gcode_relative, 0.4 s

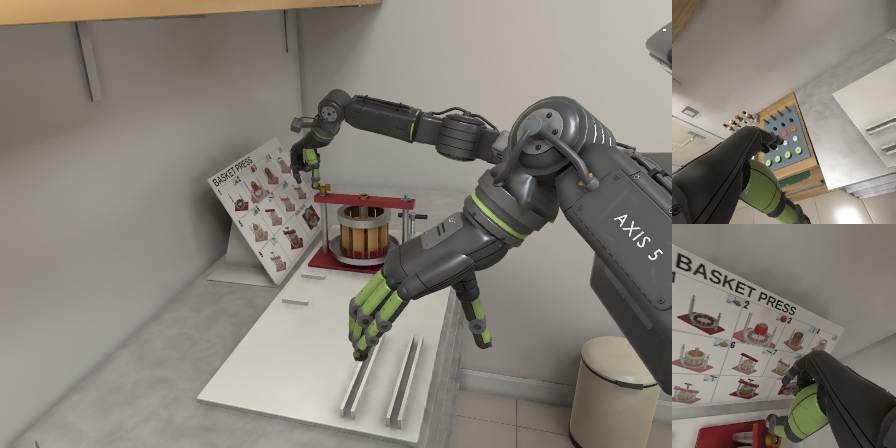R 652 -569 211, 0 0 -100, 75 -66 -1, 30, tips 16 15 125, 15 76 125, 6 43 74, -10 40 65, -22 39 58. L 405 248 318, 0 -1 -100, -100 -1 0, 96, tips 15 12 123, 21 -106 124, 4 -106 125, -13 -107 122, -28 -104 102. Base. Camera 436 693 626, 10 -92 -39, -99 -10 -4

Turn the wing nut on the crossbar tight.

T1 G91 G1 X-24.9 Y-14.9 Z-0.4 A0.0 B0.0 C0.0 S23.2
T1 M100 (thumb) -0.4 2.2 0.5
T1 M100 (ring) 0.0 0.0 1.4
